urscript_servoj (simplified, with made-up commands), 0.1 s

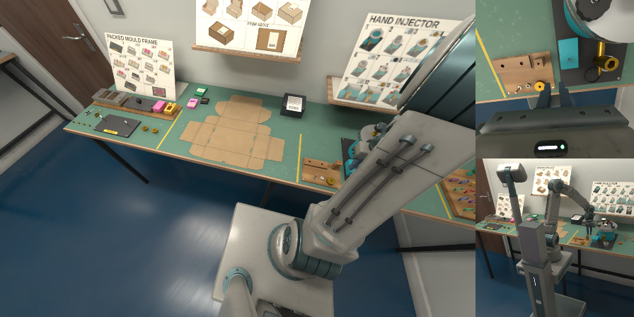R joints 0 15 -34 124 12 43 -39, 394 -195 96, 1 0 -100, -5 -100 0, 16. Torso joints 464. Base. Camera -10 168 635, 51 14 -85, 26 -97 0
servoj([-0.0021, 0.2609, -0.5974, 2.1722, 0.2141, 0.7571, -0.6886])
rq_move(218)
set_torso([0.464])
set_base([0.000, 0.000, 0.0000])

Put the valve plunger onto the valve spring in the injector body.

servoj([-0.1197, 0.1927, -0.5781, 2.2920, 0.1569, 0.6948, -0.5416])
